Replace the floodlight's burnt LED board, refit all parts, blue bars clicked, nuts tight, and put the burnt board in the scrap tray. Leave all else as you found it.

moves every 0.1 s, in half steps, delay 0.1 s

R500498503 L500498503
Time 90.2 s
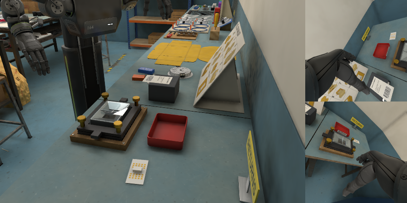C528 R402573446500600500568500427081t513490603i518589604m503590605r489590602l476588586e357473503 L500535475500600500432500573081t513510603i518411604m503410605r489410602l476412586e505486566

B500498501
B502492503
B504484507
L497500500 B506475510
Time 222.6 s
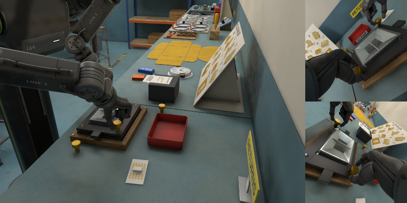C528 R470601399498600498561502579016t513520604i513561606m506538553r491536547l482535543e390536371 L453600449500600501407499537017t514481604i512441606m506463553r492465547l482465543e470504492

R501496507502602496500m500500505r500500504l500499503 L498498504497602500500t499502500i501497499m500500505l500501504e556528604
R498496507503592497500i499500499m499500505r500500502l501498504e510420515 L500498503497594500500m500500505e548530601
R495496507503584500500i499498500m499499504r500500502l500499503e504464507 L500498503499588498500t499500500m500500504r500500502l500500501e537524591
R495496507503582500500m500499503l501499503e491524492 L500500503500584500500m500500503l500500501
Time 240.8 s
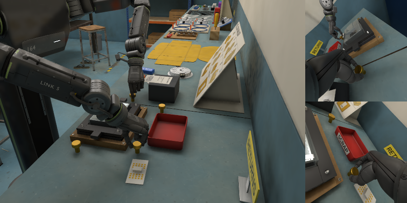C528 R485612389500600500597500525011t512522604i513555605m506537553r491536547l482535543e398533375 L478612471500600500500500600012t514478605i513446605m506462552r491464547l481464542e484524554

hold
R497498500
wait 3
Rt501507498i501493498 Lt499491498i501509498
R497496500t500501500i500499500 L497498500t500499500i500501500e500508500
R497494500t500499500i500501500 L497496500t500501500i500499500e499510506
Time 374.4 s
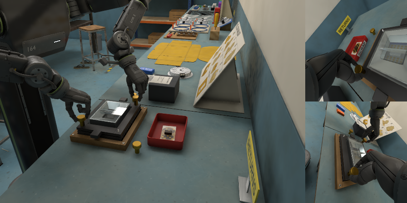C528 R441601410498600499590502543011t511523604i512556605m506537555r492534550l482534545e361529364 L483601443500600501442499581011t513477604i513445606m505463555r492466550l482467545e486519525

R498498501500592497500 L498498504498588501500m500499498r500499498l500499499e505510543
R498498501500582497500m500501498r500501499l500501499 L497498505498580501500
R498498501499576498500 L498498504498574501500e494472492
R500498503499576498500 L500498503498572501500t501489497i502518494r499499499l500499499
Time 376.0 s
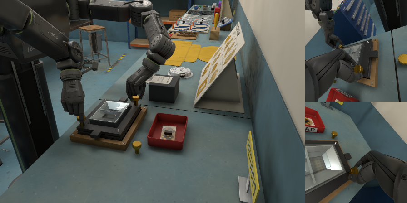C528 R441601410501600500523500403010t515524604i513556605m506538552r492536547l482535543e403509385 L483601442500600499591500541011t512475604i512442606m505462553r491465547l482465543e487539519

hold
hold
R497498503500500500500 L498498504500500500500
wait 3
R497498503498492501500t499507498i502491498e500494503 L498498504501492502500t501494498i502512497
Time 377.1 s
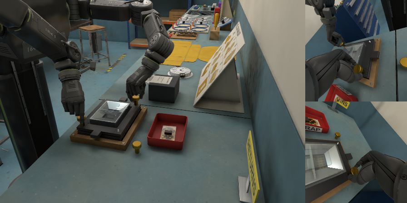C528 R441600410500600500537500407013t515522604i512558606m506538552r492536547l482535543e403507385 L483601443501600500584499554013t512477604i512440606m505462553r491465547l482465543e487539522

R497498503500376500500t499497500i500502500e384534417 L498498501498374501500t500503500i500499500
R497498500500382500500t499495500i500504499m500499503r500499502l500499502e368556410 L497496500497380503500t500506500i500497499m500501503r500500501l500500501
R496498498500400497500t499495500m500500505r500499503l501498503e376560426 L496496498497398503500t501506500i501498499m500501506r500502503l501502502
R497498497500414497500t498496500m500500505r500498506l501498505e397552448 L494496499497414503500m500501506r500501505l500502504e483398473
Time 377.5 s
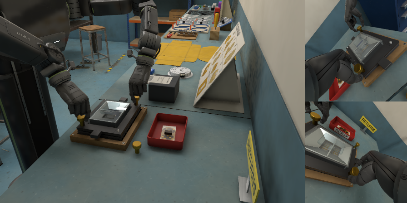C528 R441600410499600500590501456019t514518604i512562605m506537555r492535548l482534544e382512372 L483601443501600501526499597019t512482604i512437605m505463556r491465549l482466544e487526532

R499498498500420497500i500501500m500500505r500500504l500500503e410544463 L494498502500420503500i501500500m500500505r500501503l500501503e488432476
R500500500500414497500m500500504r500500502l500500502e420536473 L494500505500416503500i500501500m500500504r500500502e498498501
R498500501502406499500m500499504r500500502l500500501e438520484 L497498503498406501500r500500502l501500501
R498498501502404499500l501499502e466492497 L503496500496402498500l501500501
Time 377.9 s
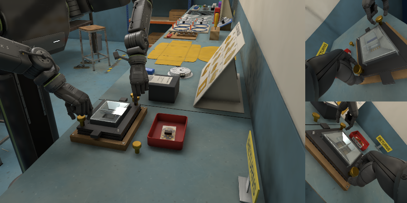C528 R441601410499600500600501497022t513516604i512563605m506537560r492535552l482533548e371517367 L482601443499600502485498599021t512484604i513437605m505464561r492466552l482467547e486518530

R500496500502412499500e495468507 L503494497495410497500r500500502l500500501
R502496499500422497500r500500502e513468510 L503496497496418498500r500500502l500500501
R505498496500430497500l500500501e514494504 L500498500499426498500l500500501
R504498499499426498500e497544490 L500498500500422500500l500500501e498508447
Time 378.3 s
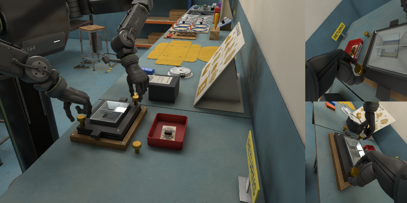C528 R440601410499600500589501546021t513516604i512563605m506536562r492534555l483533549e367515367 L483601443500600500438500579021t512484604i513437605m505464562r492466554l482467548e487526529

R501498502499410498500r500499501e490592482 L498498501500410500500r500500501l500500501e491498424
R497498503502392499500 L497500500500394500500e479472397
R496496501504374499500 L496500501502378499500l501500501e462446370
R497496503504366499500 L498500501502368499500e446432360
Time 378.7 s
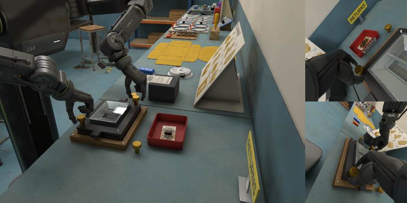C528 R441601409499600498546502589021t513516604i512563605m506536562r492534556l482533550e369528365 L482601443499600500404499528021t512484604i513437605m505464562r492466556l482467550e485523514

R499496506504372499500 L500496503502374499500e435436366
R501498507502390499500 L500496503502388499500e436448389
R499498506502426499500 L500494503502424499500
R498498504500460500500 Le472484461
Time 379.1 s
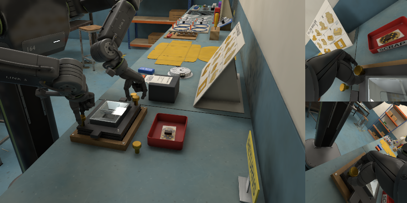C528 R441601410500600500487500599021t513516604i512563605m506536562r492533556l482533550e379531367 L483601443500600500405500468021t512484604i513437605m505464562r492466556l482467550e477515498

L498498501500486500500
L498498501
hold
hold
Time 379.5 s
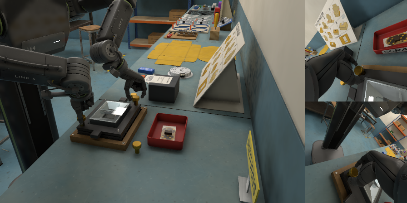C528 R441600410500600501476499597021t513516604i512563605m506536562r492533556l482533550e383532368 L483601443500600500409500458021t512484604i513437605m505464562r492466556l482467550e474513493

R500500503499504498500t500505500i500496500 L500500503500504500500t500496500i500504500e497496497
R500500503499508498500 L500500503500508500500e495490497
Ri500496500 Lt500496500i500504500
Rt500504500i500496500 Lt500497500i500504500
R500498503500504500500i500496500 L498498501500504500500t500502500i500504500
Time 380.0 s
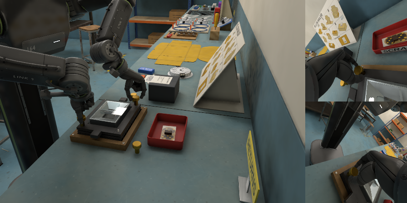C528 R441601410501600500479500598014t513520604i512559605m506536562r492533556l482533550e382531368 L483601443500600500408500461015t513480604i513441605m505464562r492466556l482467550e473511493

R500498503500512500500t500499500i500496500 L500498503500512500500t500502500i500504500
R500498503500540500500i500498500e472492492 L500500503500540500500i500505500
R500498503500574500500t501506499i501496499r500500499 L500500503500574500500t500497500i500502500
R498498501500606500500t501512497i502490497m500500498r500500498l500500498 L497500503500606500500t501491499i501507498m500500499r500500498l500500499e539500575
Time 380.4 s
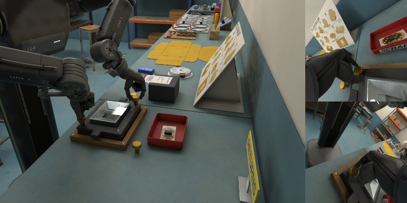C528 R441601410500600500498500600013t512520604i513557605m506536562r492533556l482533550e378530367 L483601443500600500402500479015t513482604i513445606m505464562r492466556l482467550e474510495

R497498503500626500500t501514496i502488496m500500497r500500497 L497498503500626500500t501486497i502512496m500500497l500500498e553516604
R498498501500626500500t502514496i502487496l501500498e427474491 L497498503498626501500t500486496i502513495r500500497e560540622
R500498503502618499500t503512497i502486496m500500497r500500497l501501498 L498498504497618500500t500486496i502516495m500500497l501500498e554554627
R498498504502608499500m500500497e458490496 L498496504497608500500m500500497r500500498l501500498e539548613
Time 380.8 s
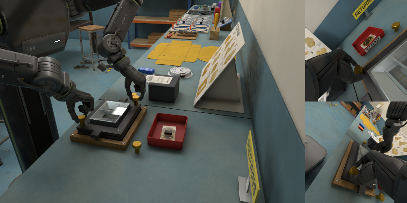C528 R441601409499600499557502582010t512523604i514556605m506536559r492533553l483533548e368527365 L483601443500600501408499540011t514478604i513445605m505464559r492466553l482467548e480512508

R497496505502602499500r500500498l500500498e462522495 L498496504497604500500i503515495r500500498e526540600
R497498505502602499500m500500497r500500498l500500498e464558494 L500498503498602501500t499488497m500500497r500500498l500500498e517528582
R498496504502600499500 L498498504498598501500e510524565
R500496503500592497500t505512497m500500497r500500498l500500498 L498498504498590501500m500500497r500500498l500500498e505512543
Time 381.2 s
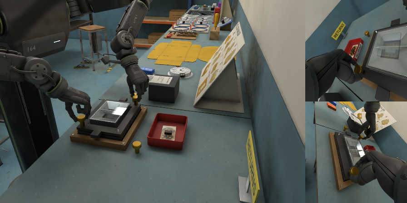C528 R441601410499600500595501530010t510524604i514556605m506536555r492533550l482533545e360531364 L483601443500600501454499589011t513477604i513445605m506464556r492466551l482467545e486519528

R500496503500582497500 L498498504498582501500
R500496503499576498500 L499498506498574501500e494472492
R500496503499576498500i501487496m500501499r499501499l500501499 L501496502497572500500t501490497m500499499r500499498l500499499
R498498504499578498500 L501498502497574500500
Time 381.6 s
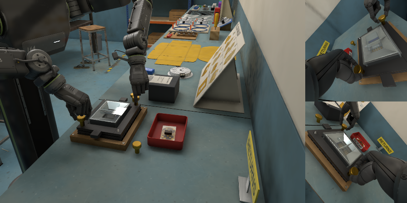C528 R441601410500600500599500490010t512523604i514556605m506536553r492533549l482533544e362535364 L482601443500600501493499600010t512476604i513443605m506463554r492466549l482467544e486518529

R498498504500580500500e569514510 L501498502497578500500
R501498507501582502500e594480516 L499498506498582501500t500488497i502517495r500499499l500499499
R501498510500588503500t504512497m500501500r500501499l500501499e636404538 L499496506500590503500
R499498506498596504500e661352569 L499496506500596503500i502516495
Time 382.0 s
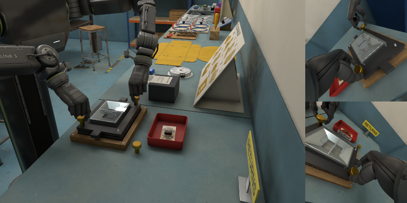C528 R441601410500600502581501441010t511524604i513557605m506537553r491534548l482534543e377533367 L483601442501600501543499590011t514477604i513444605m506463553r492465547l482465543e488530531

R498498501495602504500e662340594 L499498506500600503500
R496496495495602504500t502509497r500501499e633372603 L499498506498600504500
R495496497494594502500i502485496e601414593 L498496504500590503500
R494496499496564501500 L497496503500562503500t500491498r499499499
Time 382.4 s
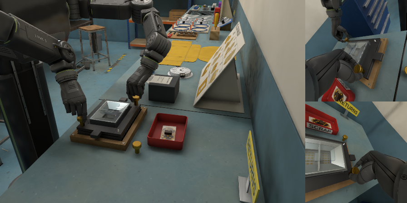C528 R442601410501600501537501407010t515525604i513557605m506538553r492536547l482535542e400511381 L483601443500600500584500554010t513475604i513442606m506463553r492465547l482465543e487538522

R496498501497534503500e531480531
hold
R494498502
Rt499510497
